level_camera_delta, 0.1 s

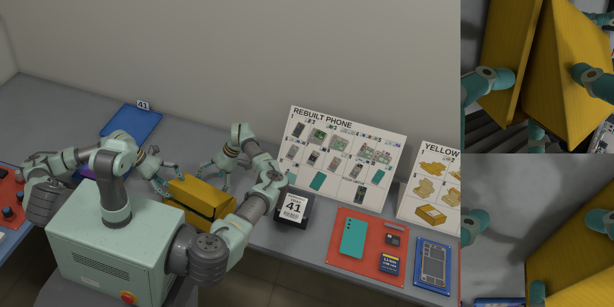R 11 1305 1160, -36 93 -9, -46 -26 -85, 97, tips 0 -56 147, 49 28 146, -49 28 147. L -132 1261 1089, 71 69 -15, 69 -61 39, 60, tips 0 43 147, 28 -16 145, -33 -20 147. Base. Camera 2151, 4 71 71, 100 -6 0

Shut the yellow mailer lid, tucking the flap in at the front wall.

R500500500500500500501t500500500i500500500m500500500 L497505496492500506483t500493500i499500500m506505498 B500500500
